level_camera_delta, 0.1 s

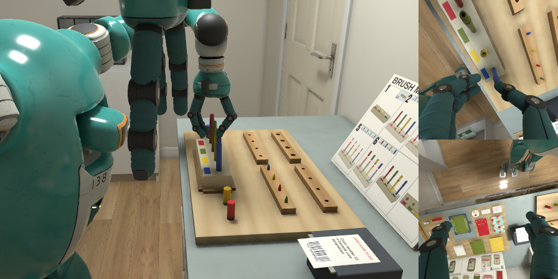R -44 121 335, 0 100 0, 4 0 100, 126, tips 0 -75 146, 12 74 147, -12 74 147. L 12 330 875, 3 100 -2, 91 -3 -41, 22, tips 0 19 143, 12 -21 146, -12 -21 147. Base. Camera 493, 1 37 93, 100 -1 0

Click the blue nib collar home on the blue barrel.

R501499501 L498508501501500503506t500505504i500500500m500500500 B500500500
